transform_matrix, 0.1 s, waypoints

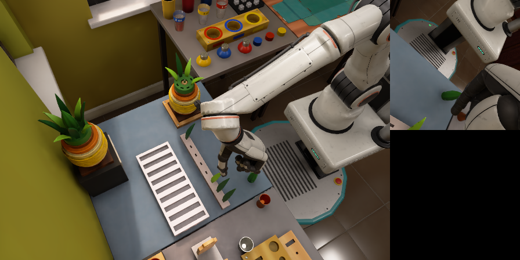R 529 73 137, 27 26 -93, -96 1 -28, 22, tips 21 36 176, 21 98 178, 9 61 105, -14 57 94, -30 55 85. Base. Camera 793 313 982, -22 -43 -88, -92 39 4
matrix: 0.065 -0.959 0.275 0.529 -0.965 0.010 0.262 0.073 -0.254 -0.282 -0.925 0.137; gripper: 0.022; thumb: 0.021 0.036 0.176; index: 0.021 0.098 0.178; middle: 0.009 0.061 0.105; ring: -0.014 0.057 0.094; little: -0.030 0.055 0.085
base: 0.000 0.000 0.000

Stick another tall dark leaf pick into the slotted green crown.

matrix: 0.084 -0.960 0.269 0.530 -0.961 -0.007 0.276 0.082 -0.263 -0.282 -0.923 0.134; gripper: 0.021; thumb: 0.021 0.035 0.177; middle: 0.009 0.061 0.106; ring: -0.014 0.056 0.093
